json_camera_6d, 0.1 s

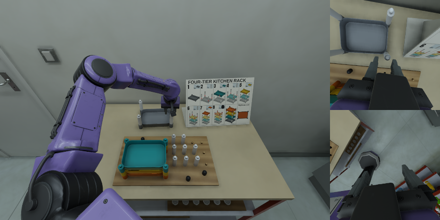R 556 260 104, 0 72 69, 79 42 -44, 94. L 30 9 843, 3 51 86, 100 3 -5, 38. Base. Head 38 44. Camera 735, 0 -72 -69
{"right": {"position": [0.556, 0.260, 0.104], "rotation": [0.610, -0.546, 0.574, 0.792, 0.421, -0.441], "gripper": 0.094}, "left": {"position": [0.030, 0.009, 0.843], "rotation": [0.052, -0.862, 0.504, 0.998, 0.032, -0.048], "gripper": 0.038}, "base": [0.000, 0.000, 0.000], "head": [0.656, 0.761]}

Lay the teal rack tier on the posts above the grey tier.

{"right": {"position": [0.557, 0.260, 0.105], "rotation": [0.610, -0.546, 0.574, 0.793, 0.421, -0.441], "gripper": 0.094}, "left": {"position": [0.018, 0.021, 0.825], "rotation": [-0.146, -0.832, 0.535, 0.989, -0.118, 0.087], "gripper": 0.030}, "base": [0.000, 0.000, 0.000], "head": [0.654, 0.761]}
